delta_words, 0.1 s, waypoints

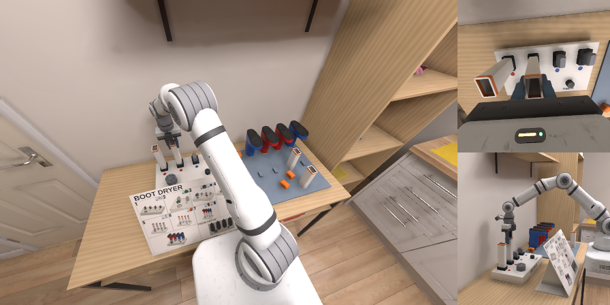R -293 582 588, 0 100 0, 96 0 29, 30. Base. Head -17 47. Camera 792, 0 73 68, 100 0 0

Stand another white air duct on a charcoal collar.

R down 12 tipaway 0 close 5 B499500500 E502500
